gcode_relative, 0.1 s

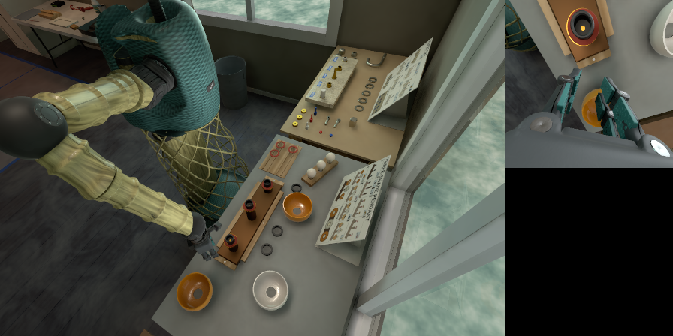R 447 -563 179, 2 0 -100, 73 -69 1, 36. Base. Camera 828 -752 1144, -33 51 -80, 90 43 -10

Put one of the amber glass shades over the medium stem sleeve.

G91 G1 X-7.1 Y-18.3 Z-6.9 A-0.1 B0.2 C-10.0 S36.4
